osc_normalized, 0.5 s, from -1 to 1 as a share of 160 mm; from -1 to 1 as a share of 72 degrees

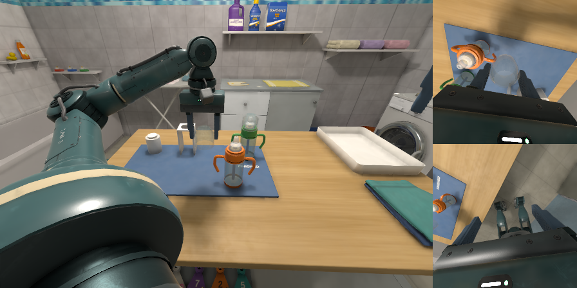R 416 -3 368, 0 0 -100, 0 -100 0, 110. L 351 421 202, 0 0 -100, -72 70 0, 59. Base. Head 49 31. Camera 89 68 432, 57 64 -51, 75 -66 0

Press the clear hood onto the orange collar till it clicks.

[0.000, 0.000, 0.000, 0.000, 0.000, 0.000, -1.00, 0.415, -0.318, 0.277, 0.000, 0.003, 0.000, 0.11, 0.000, 0.000, 0.000, 0.000, 0.000]
